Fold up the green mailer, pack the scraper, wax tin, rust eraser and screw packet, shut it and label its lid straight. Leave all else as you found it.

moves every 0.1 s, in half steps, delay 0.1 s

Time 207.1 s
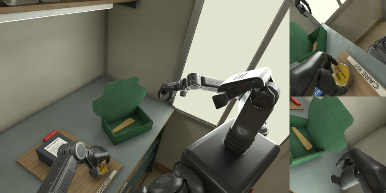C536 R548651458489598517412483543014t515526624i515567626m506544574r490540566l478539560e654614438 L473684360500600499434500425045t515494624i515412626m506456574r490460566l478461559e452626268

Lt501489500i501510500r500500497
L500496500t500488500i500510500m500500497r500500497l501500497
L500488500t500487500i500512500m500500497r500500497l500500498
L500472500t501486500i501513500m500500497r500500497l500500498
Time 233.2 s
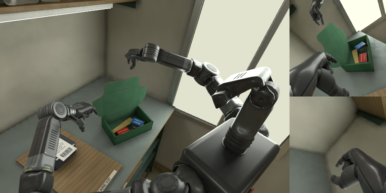C536 R495611476484593534460463584014t515526624i515567626m506544574r490540566l478539560e590595439 L453650398518595524458529414060t515504624i515402625m507456574r490460566l479461560e447630294

hold
hold
hold
hold
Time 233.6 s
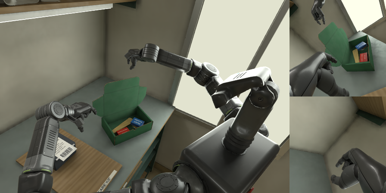C536 R494612476484593534460463584014t515526624i515567626m506544574r490540566l478539560e590595439 L453650398518595524459529414060t515504624i515402625m507456574r490460566l479461560e447630294

R506496497 L506498500
L507498502
hold
hold
hold
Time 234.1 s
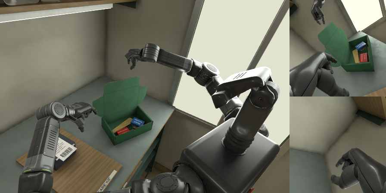C536 R495611476484593534460463584014t515526624i515567626m506544574r490540566l478539560e590595439 L454650398518595524459529414060t515504624i515402625m507456574r490460566l479461560e447630294

B499500501
B491497510
B477493524
B463488539
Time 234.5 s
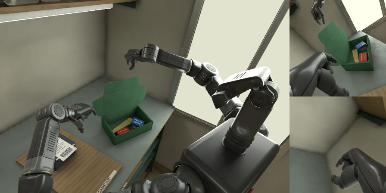C536 R493612474483593533458463583014t515526624i515567626m506544574r490540566l478539560e590595439 L453651395518595523460529413060t515504624i515402625m507456574r490460566l479461560e448630292

R516486488 B457486543
B460487540
B473492527
hold
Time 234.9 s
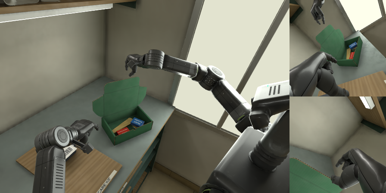C536 R494609451479592532450462577014t515526624i515567626m506544574r490540566l478539560e592594431 L463649368514595526470530409060t515504624i515402625m507456574r490460566l479461560e466630267

hold
hold
hold
hold
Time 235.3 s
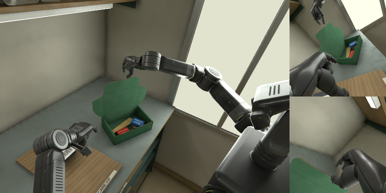C536 R490613453480593531448463577014t515526624i515567626m506544574r490540566l478539560e591595429 L460651370515595526471529409060t515504624i515402625m507456574r490460566l479461560e469630265

hold
hold
L499500503
hold
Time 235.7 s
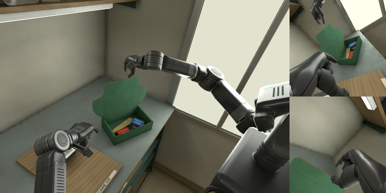C536 R492611451479593531449462577014t515526624i515567626m506544574r490540566l478539560e592595429 L462650368515595526471529409060t515504624i515402625m507456574r490460566l479461560e469630264

hold
hold
R507526500t500505500i500495500 L496496512500490490500t500495500i500505500
R507554503500502500500i501494500 L489496527502482482500t500489500i500511500
